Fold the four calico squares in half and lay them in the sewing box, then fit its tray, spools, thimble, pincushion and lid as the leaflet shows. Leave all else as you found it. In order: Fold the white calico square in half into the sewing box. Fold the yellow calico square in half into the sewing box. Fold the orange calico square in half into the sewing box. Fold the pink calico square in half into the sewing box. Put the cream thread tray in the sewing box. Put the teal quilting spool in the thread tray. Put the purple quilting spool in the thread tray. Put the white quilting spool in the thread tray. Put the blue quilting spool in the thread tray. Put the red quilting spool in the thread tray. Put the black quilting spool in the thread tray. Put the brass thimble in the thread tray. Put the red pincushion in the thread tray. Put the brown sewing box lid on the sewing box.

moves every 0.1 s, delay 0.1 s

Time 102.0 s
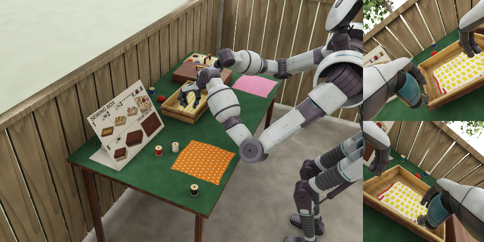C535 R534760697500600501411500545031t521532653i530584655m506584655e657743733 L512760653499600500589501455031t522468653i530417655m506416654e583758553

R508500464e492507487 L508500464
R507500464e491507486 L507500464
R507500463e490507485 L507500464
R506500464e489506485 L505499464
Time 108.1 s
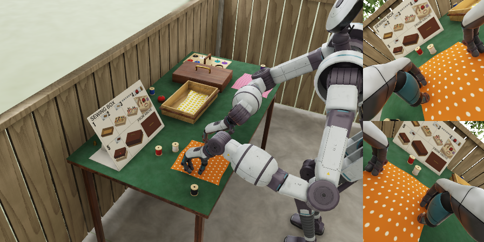C535 R539783593500600500410500545021t521536654i530577655m506578655e617737683 L516784549500600500590500455024t521465654i530421655m506420654e633748474

Rt500509499i500494500m500494500 Li500505500m500504501
Rt500508499i500495500m500494500 Lt500494500i500506500m500504501
Rt501508499i500494499m500494499 L499505500i500506500m500505500
Rt501508499i500494499m500494499 L500505500t500494500i500507500m500506500
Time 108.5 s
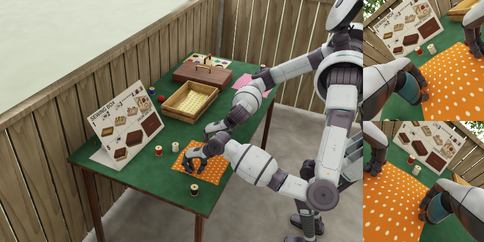C535 R539783593500600500410500545007t521542654i530570655m506570655e617737683 L516784549500600500590500455014t521460654i530427655m506425655e633748474

Rt501507499i500495500m500495500 Lt500493499i500506499m500506499
Rt500507499i500496500m500495500 Lt500492499i500507499m500506499
Rt500506500i500496500m500496500 Lt500492499i500506499m500505499
Rt500507500 Lt500492499m500504500
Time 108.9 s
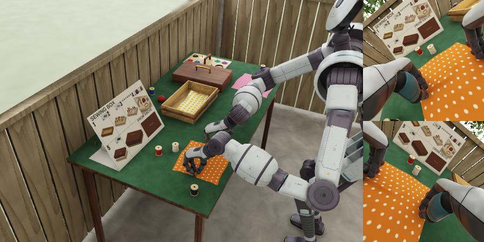C535 R539783593500600500410500545000t521547654i530564655m506563655e617737683 L516784549500600500590500455003t521457654i530435655m506433654e633748474

R498505501t500507499m499500500 Lt500492499i500504499m500504500
Rt501513496i500492498m500497499 L499505500t500491499m500504500
R499505501t502521492i499487495m501494497 Lt501491498i500504499m500501500
Rt503526490i499483493m501492496 Lt502483495i499510497m500504498
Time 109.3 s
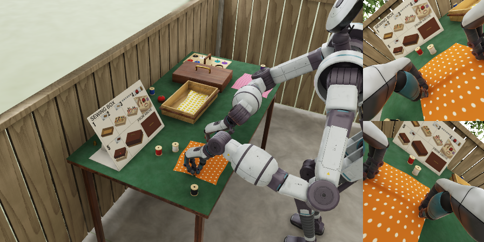C535 R539783593500600500410500545000t521549655i530563655m505561654e617737683 L516784549500600500590500455000t521454655i530437655m506437655e633748474

Lt503475491i499515494m500506497
Lt503474490i499516493m500507496
Ri497486494 Lt503474490
Rm501495497
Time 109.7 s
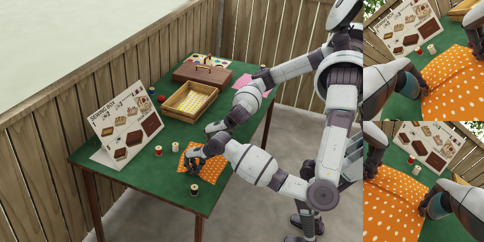C535 R539783593500600500410500545000t521551654i533561654m506559654e617737683 L516784549499600500590500455000t521452654i530439654m506439653e633748474

Lm501505498
hold
hold
hold
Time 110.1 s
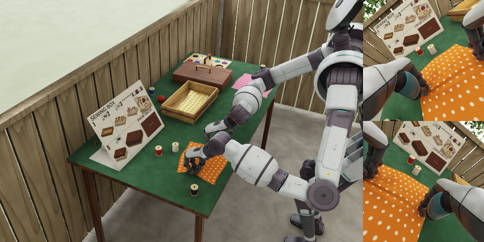C535 R539783593500600500410500545000t521551654i532561655m506559654e617737683 L516784549499600500590501456000t520450654i530439654m506440653e633748474

hold
hold
hold
R498503501 L500503500
R499501501 L500500501500500499500
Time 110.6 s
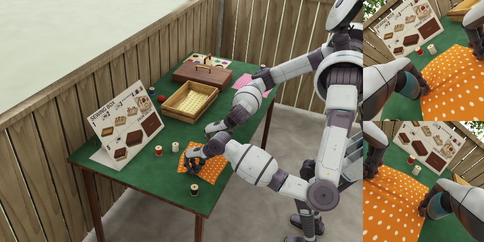C535 R539783593500600500410500545000t521551654i532561655m506559654e617737683 L516784549499600500590501455000t520450653i530439654m506439654e633748474

R499497501500500501500t502516493i498491496m500500498e498494504 L500496501
R499494501499500501500t501509497i498496498m500501500e496489506 L500492501
R500491501t501498500i499506501m500507501e496491505 L501489501500500499500
R500490500499500500500t501500500i499502500m500504501e497495503 L501487501
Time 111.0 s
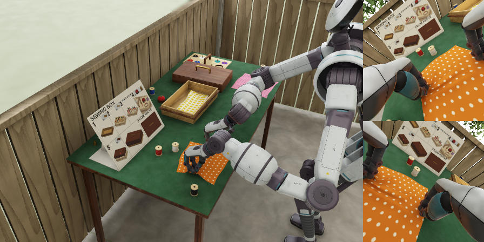C535 R539782593499600500411500545000t521551653i531563655m506561654e616734685 L516782549500600500590500456000t520449653i531438654m506439654e632748474

R499490500t501496500i500504500m500506501e496493503 L501486502
R500491500499500500500t501494500i500506499m500507500e495489505 L500485502
R500492500t501491500i500510500m500510500e495487506 L500486502
R499492501499500501500t500489500i499511500m500511500e495487505 L501487503500500499500
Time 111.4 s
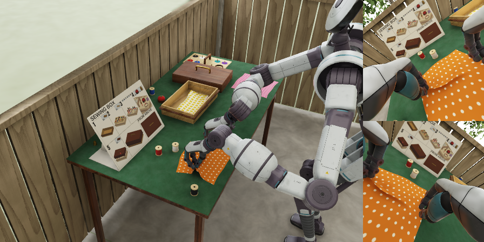C535 R539777593499600498411500545002t522546653i531569654m506570654e614731686 L516775550500600500590500456000t520449653i531438654m506439654e630746473

R499493501498500501500t500489500i499511500m500511500e497492505 L502487503
R499494500t500489500i499511500m500511500 L501487503
R500495500t500489500i500511500m500511500 L501488503
R500496500499500500500t500489500i500511500m500511500 L501490503
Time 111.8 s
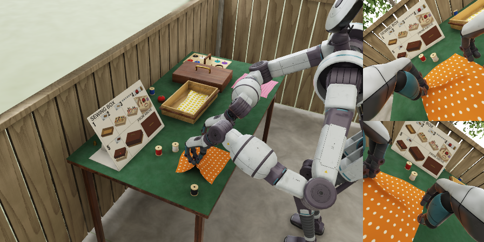C535 R539774593498600496411500545031t521533653i530584655m506584654e613727688 L517770551501600500590499456000t520449653i531438654m506439654e628744473

R500498500t500491500i500508500m500508500 L501494502
R499499500t500494500 L500496501
Ri500502500
R500500500
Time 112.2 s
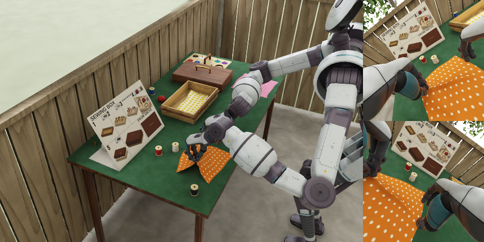C535 R538773593498600496411500545050t521523653i530594655m506594654e613727689 L517767552501600500590499456000t520449653i531438654m506439654e627743472

hold
hold
R499504498501500500500t500499500i500501500m500501500
R497508495
R497510494502500499500
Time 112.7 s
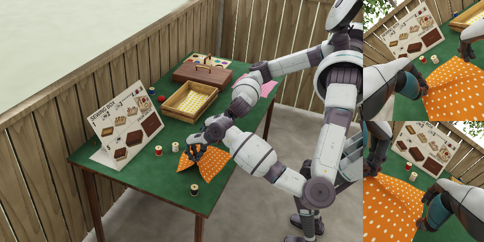C535 R538774593498600496411500545052t521522653i530595655m506594654e613727688 L517767552501600500590499456000t520449653i531438654m506439654e627743472

R497510494
R497510494502501500500
R497509495
R498505497501500500500
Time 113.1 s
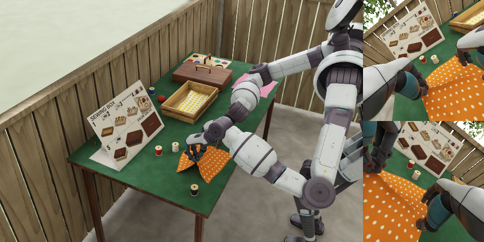C535 R537779590499600499411499546053t521521653i530595655m506595654e612728684 L517767552501600500590499456000t520449653i531438654m506439654e627743472

hold
hold
R500501500
R500504500
R500507500
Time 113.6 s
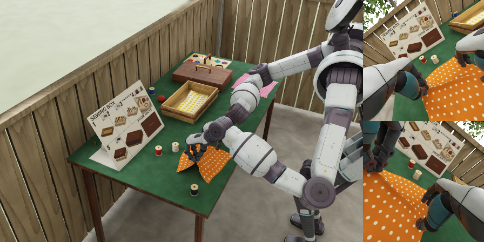C535 R536780590499600500411499545053t521521653i530595655m506595654e612729682 L517767552501600500590499456000t520449653i531438654m506439654e627743472

R500508500
R500508500499500499500
R500506500
R500504500
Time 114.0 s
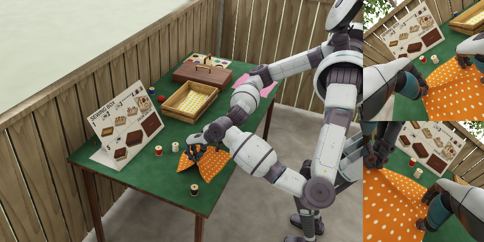C535 R536783590500600499411500545053t521521653i530595655m506595654e612730682 L517767552501600500590499456000t520449653i531438654m506439654e627743472

R500504499
hold
R500504500m500501500
Rt501499500
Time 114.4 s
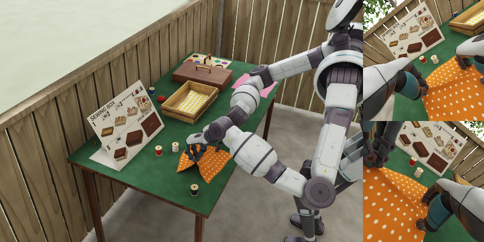C535 R536783590500600499411500545053t521521653i530595655m506595654e613731682 L517767552501600500590499456000t520449653i531438654m506439654e627743472

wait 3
Rm499501501
R500503500
hold
Rm500501501
hold
Rt502499500
R500504500500500500500
hold
Rm500502501
R500503500500500500500t501501500i500498500m500499500
Rt500504500i500495500m500495500
Ri500495500
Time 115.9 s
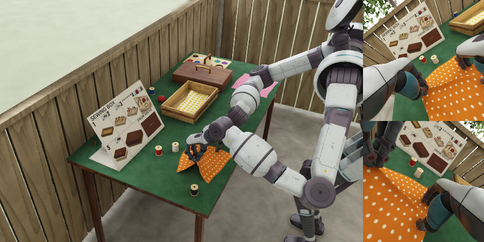C535 R536783590499600499411500545053t521521653i530594655m506595654e613731682 L517767552501600500590499456000t520449653i531438654m506439654e627743472

R500504500t500505500i500495500m500495500
Ri500495500m500495500
Ri500495500m500495500
Rt501505500i500494500m500495500
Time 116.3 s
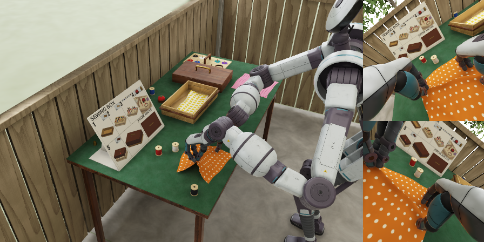C535 R536783590499600499411500545045t521523653i530589655m506588654e613731682 L517767552501600500590499456000t520449653i531438654m506439654e627743472

Ri500494500m500495500
R500503500t500505500i500493500m500495500
Rt500506500i500493499m500495500
Rt500505500i500492499m500495500
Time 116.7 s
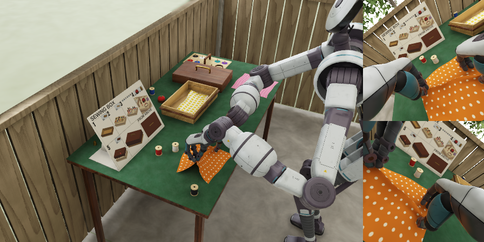C535 R536783590499600499411500545036t521527653i530585655m506582654e613731682 L517767552501600500590499456000t520449653i531438654m506439654e627743472

R501504500t500506500i500493499m500495500
Rt501506500i500495500m500495500
Rt501506500i500496500m500495500
Rt500502500i500496500m500495500
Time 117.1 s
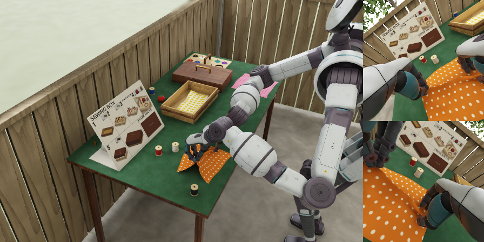C535 R537783589500600499411500545025t521530654i530576654m506576655e613731682 L517767552501600500590499456000t520449653i531438654m506439654e627743472

Ri500495500m500495500
Ri500495500m500495500
R499503501i500495500m500495500
Ri500495500m500494500
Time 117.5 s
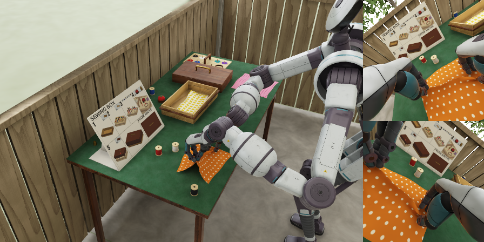C535 R537783590500600498411501545020t521530654i530570655m506570655e613731682 L517767552501600500590499456000t520449653i531438654m506439654e627743472

Ri500495500m500494500
R499504500i500495500m500494500
Ri500494499m500495499
Rt501510499i500497499m500498499
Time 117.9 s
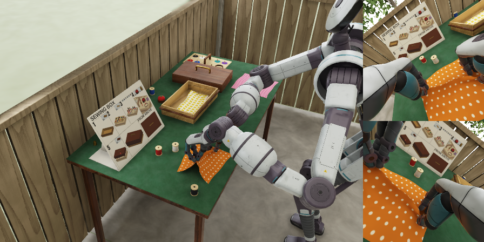C535 R536783590500600499411500545014t521529654i530564655m506563655e613731682 L517767552501600500590499456000t520449653i531438654m506439654e627743472

R500503501t502519496i500493497m500497498
Rt503526494i499490496m501495497
R499503501t502523493i499489495m501494497
R499503500
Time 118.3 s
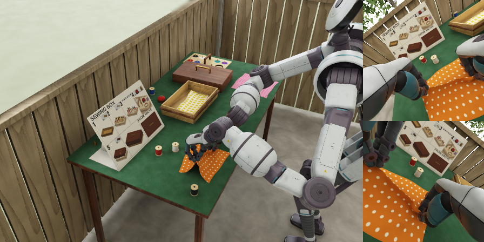C535 R537783590500600499411500545000t521541652i529560653m506558652e613731682 L517767552501600500590499456000t520449653i531438654m506439654e627743472

Rt502519494i500489495m500496498
hold
R499504501i499488495
hold
Rt502519494m500496499
